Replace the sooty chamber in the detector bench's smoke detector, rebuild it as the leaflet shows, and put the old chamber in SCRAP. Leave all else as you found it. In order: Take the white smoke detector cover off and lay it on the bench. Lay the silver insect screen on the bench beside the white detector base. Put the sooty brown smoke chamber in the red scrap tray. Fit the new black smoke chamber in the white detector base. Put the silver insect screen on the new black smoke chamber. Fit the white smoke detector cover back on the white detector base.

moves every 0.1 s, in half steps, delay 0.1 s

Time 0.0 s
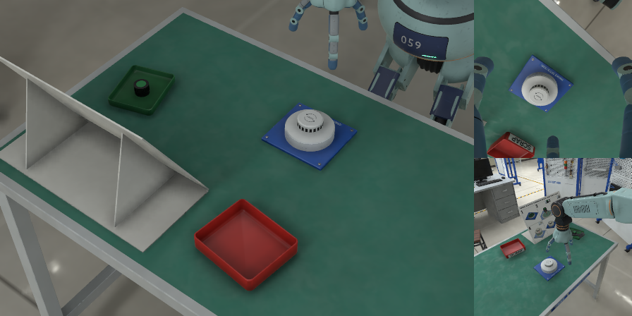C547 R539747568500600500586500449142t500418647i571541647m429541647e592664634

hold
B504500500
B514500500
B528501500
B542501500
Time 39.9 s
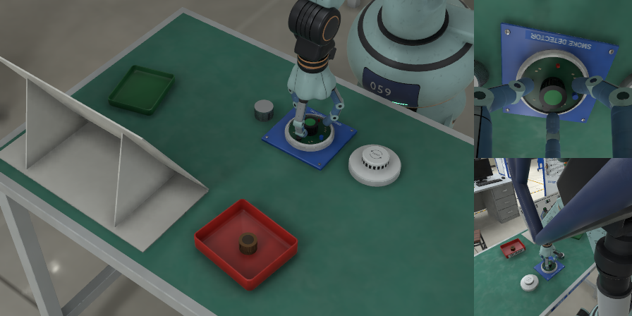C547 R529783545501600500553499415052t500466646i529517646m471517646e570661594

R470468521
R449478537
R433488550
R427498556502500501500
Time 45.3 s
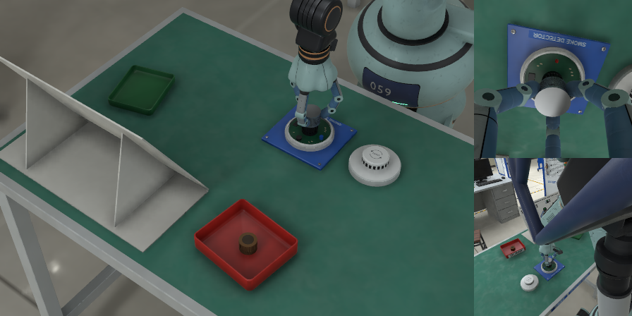C547 R529779545500600500553500415035t500474646i522513646m478513646e572659596

R500526500
R500524500
R500520500
R500514500
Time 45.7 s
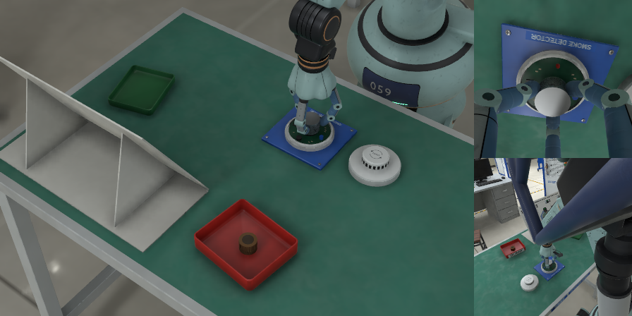C547 R529784545500600500553500415035t500474646i522513646m478513646e569661593

hold
R502502501i485489493m516492494
hold
R500502500
Rt500510496i488492495m512493495
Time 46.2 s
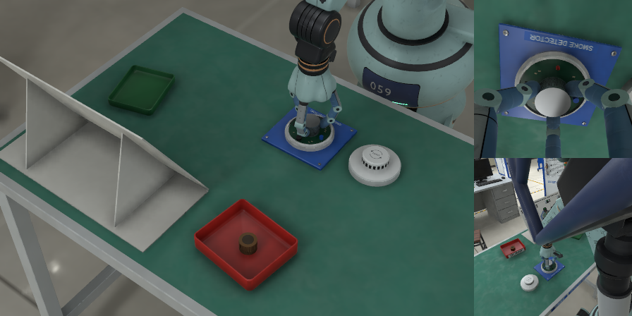C547 R529785545500600500553500415035t500474646i522513646m479513646e569661593

Rt500503499i496497499m504498499
R500500500t500499500i501501500m499500500
Rt500497500i502502500m497502500
Rt500495500i504502500m496502500
Rt500489500i510506500m489506500
Rt500491500i509505500m491505500
Rt500497500i504502500m496502500
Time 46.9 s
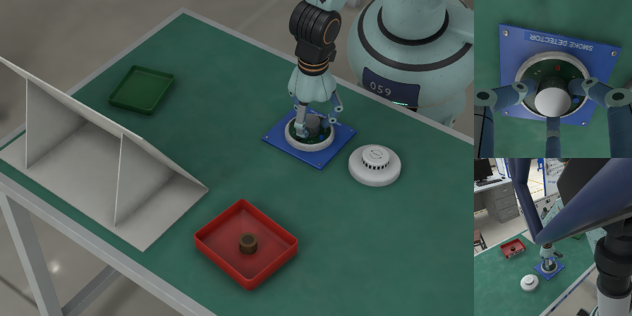C547 R529785545500600500553500415048t500467646i527516647m473516647e569661593

R500492500t500489500i510506500m490506500
R500482500t500478500i519511500m480511500
R500474500t500473500i524514500m476513500
R501468498
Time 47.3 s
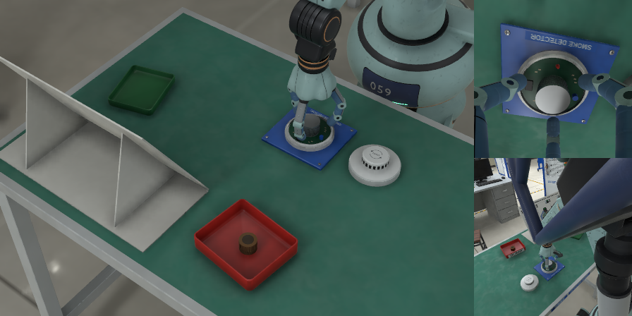C547 R529783545500600500553500415078t500452647i540523647m460524647e570661594

R514468490
R531472477
R550484461
R565492449
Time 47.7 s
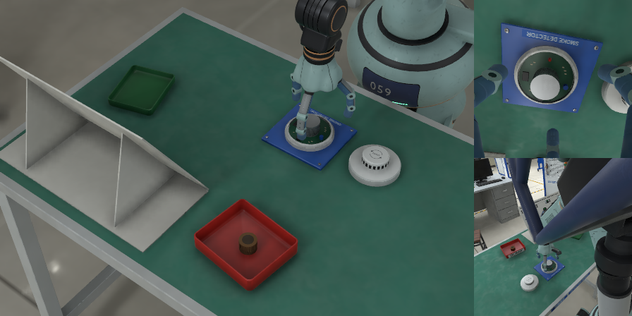C547 R533777543500600500553500415116t500434647i557533647m443532647e573659597

R572496446
R574498445
R573502444
R569506446
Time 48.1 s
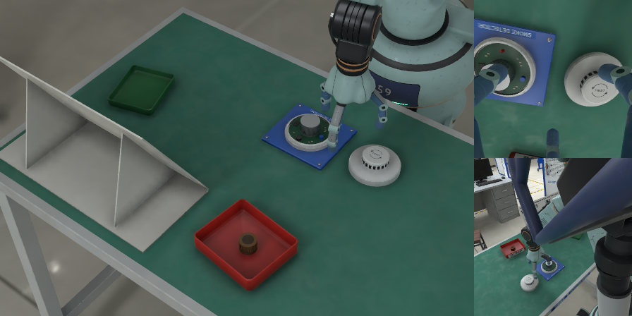C547 R548775532499600500553501415116t500434647i557533647m443533647e576659594

R554508458
R535510474
R517508487
hold
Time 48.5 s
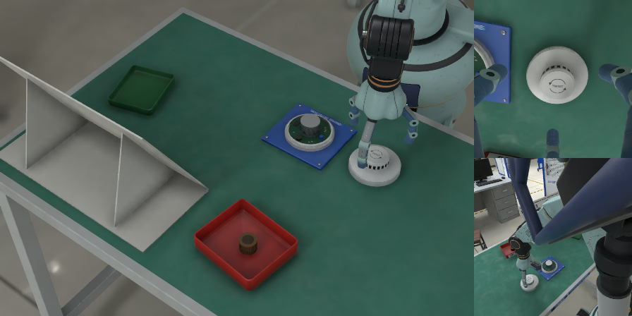C547 R560777523500600500553501415116t500434647i557533647m443533647e577661589

hold
hold
R500514500
R500528500
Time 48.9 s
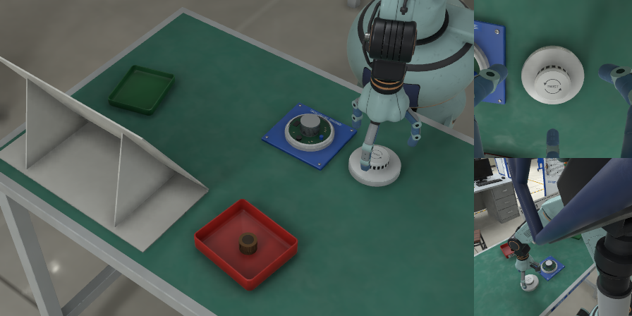C547 R561777522500600500553500415116t500434647i557533647m443533647e577661588

R499540502
R501548503t500503500i497498500m502499500
R502544501t500507501i494497501m506497501
R500536500t500503500i498499500m502499500
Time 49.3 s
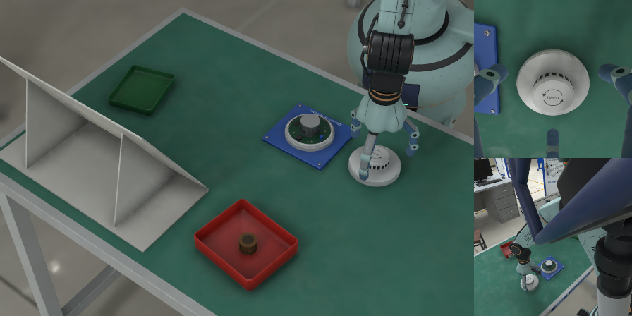C547 R561786522500600500553500415115t500435647i557533647m443532647e576664584

R500526500t500506501i493496501m508496501
R500516500t500497500i501500500m500501500
Rt500503500i493496500m507496500
Rt500497499i503502499m496502499
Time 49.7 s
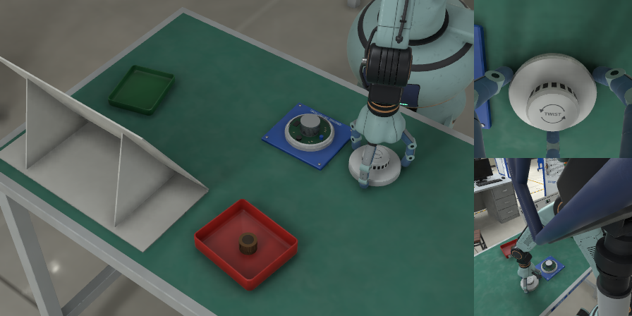C547 R561792522500600500553500415103t500440647i551530648m449530647e575666580

Rm495502499
R500502500t500504500i502501500m498501500
Rt500507500
Ri501500500m501500500
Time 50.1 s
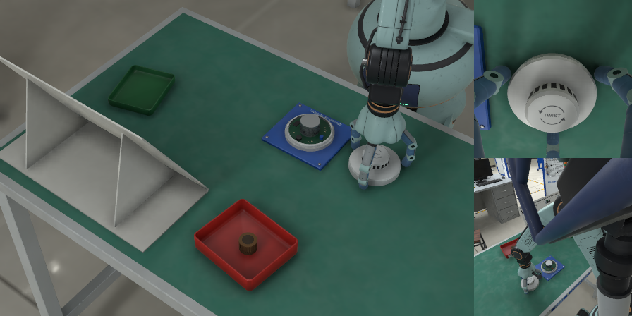C547 R561792522500600500553500415108t500439647i553531647m446531647e575666580

Rt500503500
Rt500501500
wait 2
Rt500501500
Rt500497500i499500500m501499500
Rt500511500i481489500m520489500
Rt500527496i462479493m538478493
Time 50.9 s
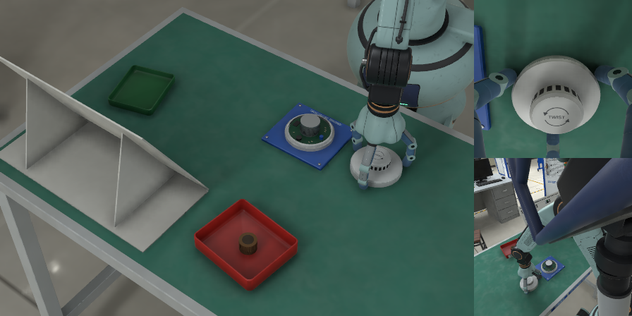C547 R561792522500600500553500415104t500444647i554531647m446531646e575666580

Rt500538491i451472485m549472485
hold
Rt500536491
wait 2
R500492500
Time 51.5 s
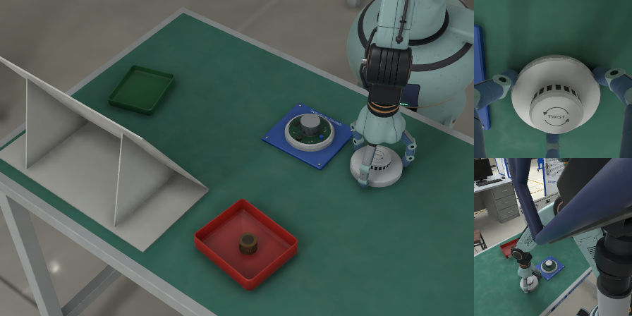C547 R561792522500600500553500415096t500448646i550529647m450528647e575666580

R500482500
R500470500
R499460502
R489448507
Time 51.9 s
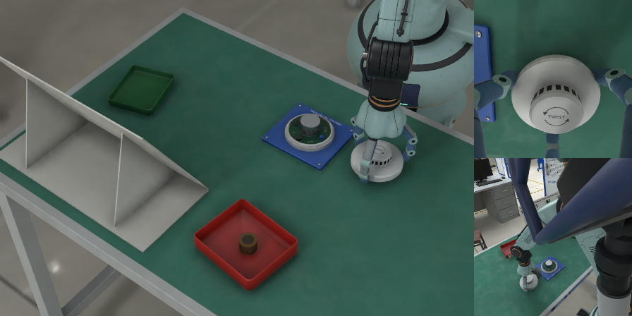C547 R561787522500600500553500415096t500447646i550529647m450528647e576665582

R475444517
R452454536
R433472550
R425488557m548474485
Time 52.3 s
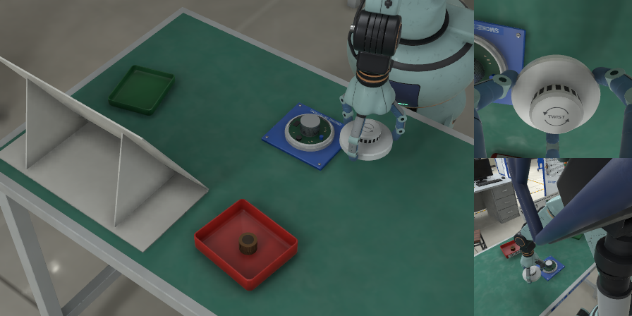C547 R553776528500600500553499415096t500448646i550529647m450528647e576660591

R421496559
R423502560
R426504558
R445508543
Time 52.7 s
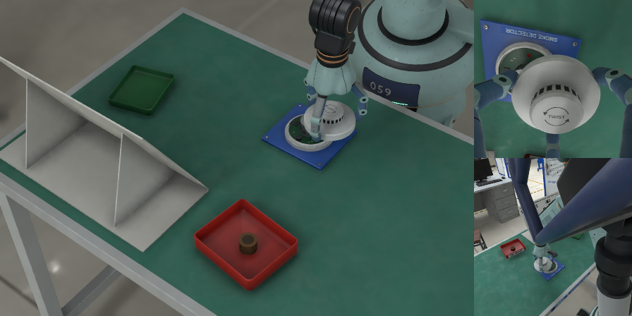C547 R536776541501600499553499415096t500448646i550529647m450528647e574659596

R463512529
R482510514
R493504503
hold
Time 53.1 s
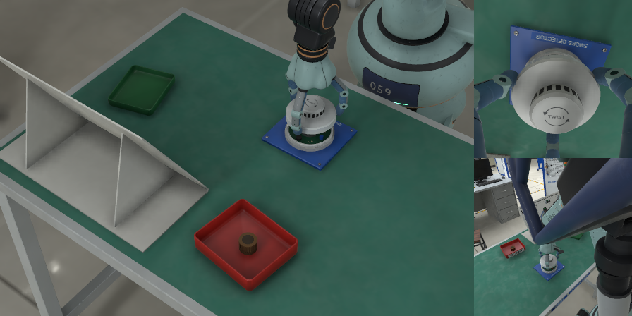C547 R529778546501600500553500415096t500448646i550529647m450528647e572659597

hold
R500510500
R502520501i452473485m549475485
R502528501
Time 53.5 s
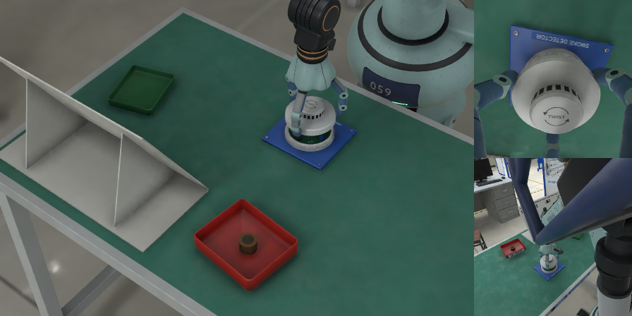C547 R529779546500600500553500415096t500448646i550529647m450529647e571659596

R500532500
R500530500
R500524500
R500516500
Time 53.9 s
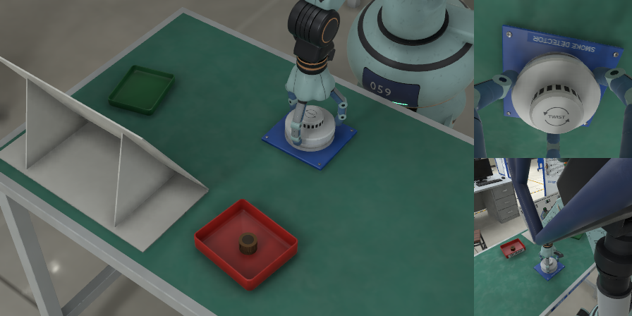C547 R529786546500600500553500415096t500448646i551529647m450529647e569661593

R500510500
R502506501
hold
hold
R502504501500522500500
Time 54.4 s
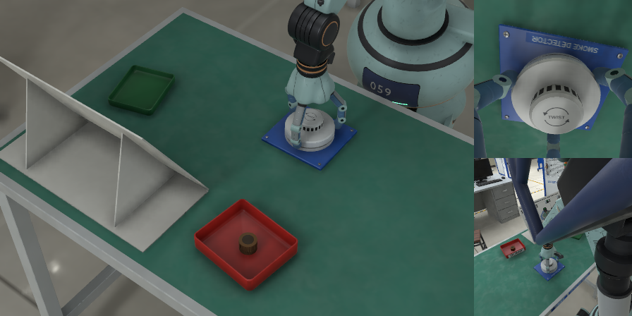C547 R529787546500600500553500415096t500448646i550529647m450530647e568662592

R502504501500550500500i452474485m548473485
R502504501500576500500
R500504500500596500500
R500506500500604500500
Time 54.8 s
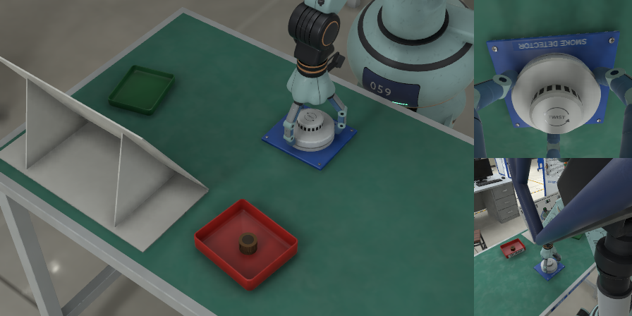C547 R529787546500600500522500402096t500448646i551529647m450529647e568662592

R498506499500606500500
R497504501500608500500
R496504500500608500500
R496506500500606500500
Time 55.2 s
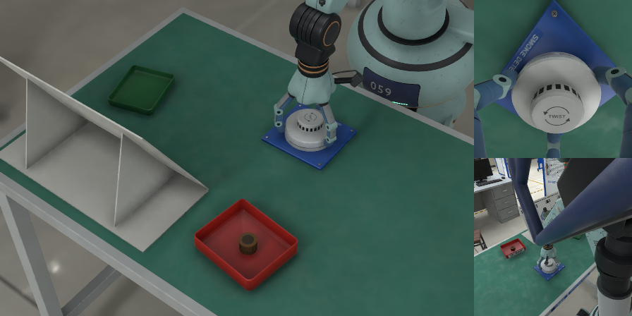C547 R529787546500600500446499416096t500448646i552528647m452529647e568662592

R496506500500606500500i449477485m545473485
R496504500500608500500
R494504501500606500500
R493506503500608500500
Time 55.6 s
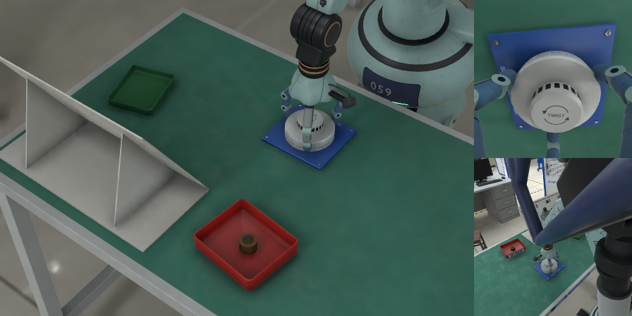C547 R530788546500600500402500480096t500446646i552527647m452528647e568662592

R493506503500606500500i448479485m544475486
R493504503500602500500
R492504505501594498500
R494504506501580498500i450480486
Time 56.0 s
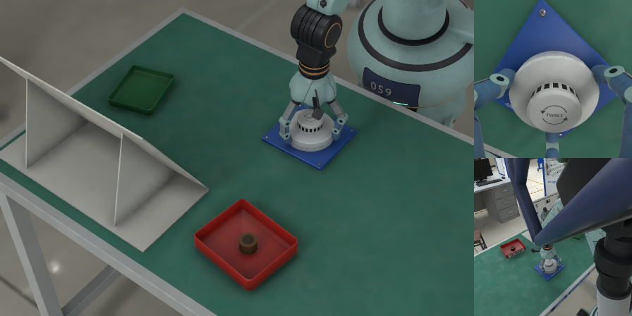C547 R530788546499600500417500555096t500445646i551526647m451527647e568662592

R494504506500566500500
R494504506500550500500
R494504506500536500500i449482486
R494504506500522500500
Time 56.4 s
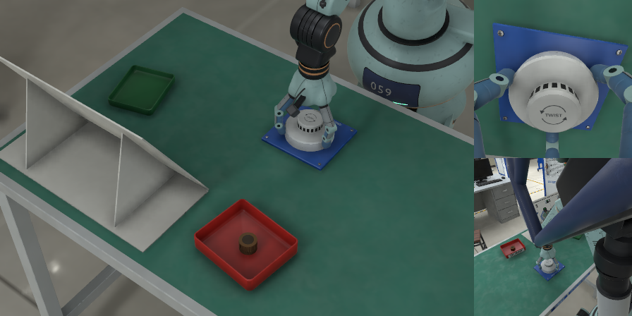C547 R530788546500600500452500588096t500444646i552524647m452527647e568662591

Ri446486485m541472486
Ri445488485m540470486
Ri446489485m540469486
Rt500530496i456487491m533477492
Rt500510500i486496500m511491500
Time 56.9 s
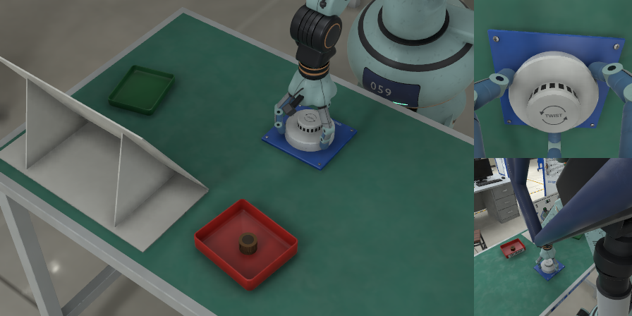C547 R530788545500600500457500590096t500444646i553522646m453530647e568662591

R494502506t500499500i501501500m500501500
Rt500498500i503503500m498502500
Rt500497500i504505500m496503500
Rt500487500i511512500m487507500
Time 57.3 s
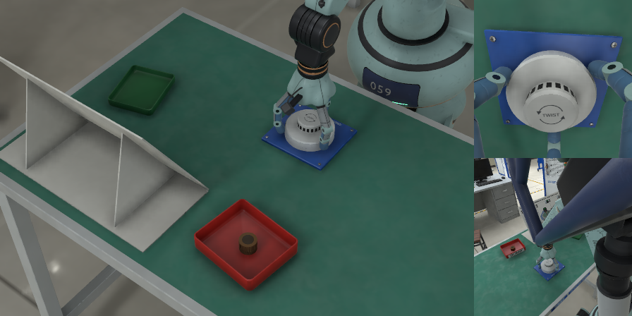C547 R529788546500600500459500591102t500439646i555522646m451530647e568662591

R499500502t500487500i506510500m488505500
Rt500492500i503508500
Rt500501500i499504500m498500500
R500494500
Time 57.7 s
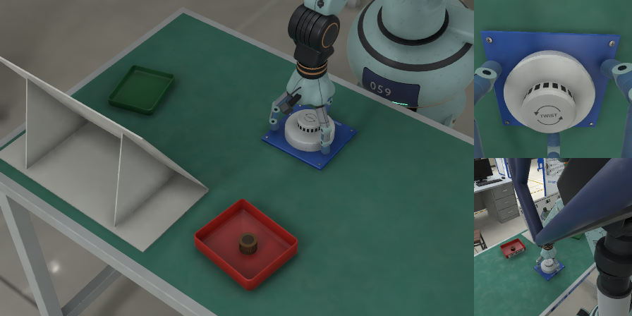C547 R529788546500600500460500592127t500426646i562533647m440536647e568662591

R500486500m500499500
R500474500
R500464500
R500450500
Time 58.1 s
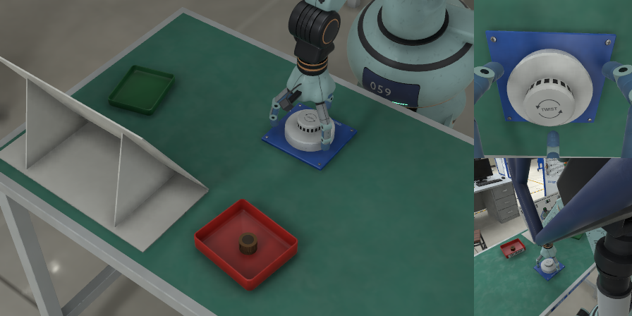C547 R529785546500600500461500592125t500429646i561535647m439535647e569661593

R502432501
R510420511
R525424532
R534438544
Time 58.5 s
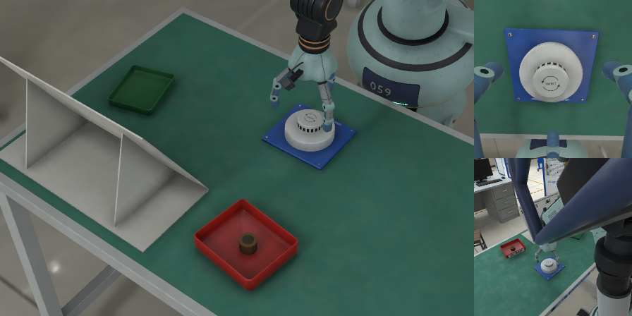C547 R530771547499600499460500592125t500429646i561535647m439535647e575657601

R534458540
R525478527
R510492514
hold
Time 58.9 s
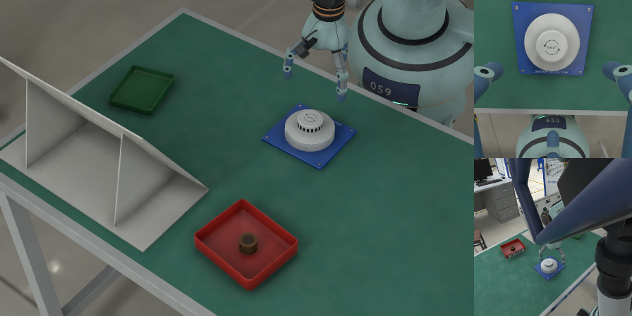C547 R536761556499600499460501592125t500429646i561535647m439535647e585653613

hold
hold
hold
hold
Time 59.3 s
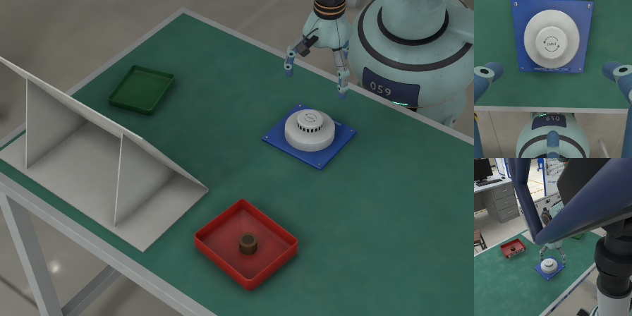C547 R537761556500600500461500592125t500429646i561535647m439535647e585653613

hold
hold
hold
hold
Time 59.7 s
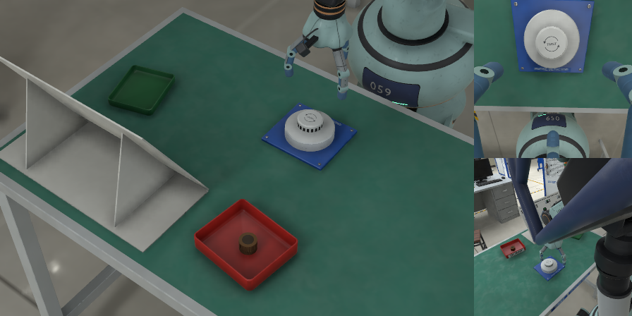C547 R537761556500600500461500592125t500429646i561535647m439535647e585653613

hold
hold
hold
hold
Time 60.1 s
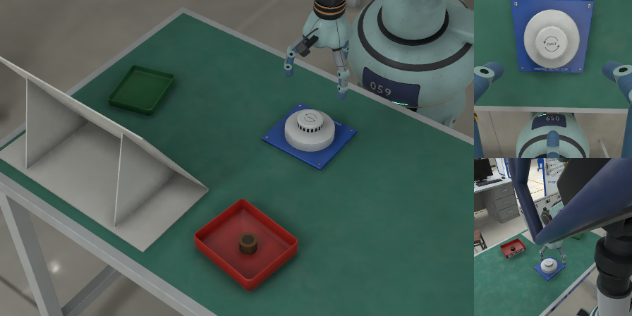C547 R537761556500600500461500592125t500429646i561535647m439535647e585653613

done
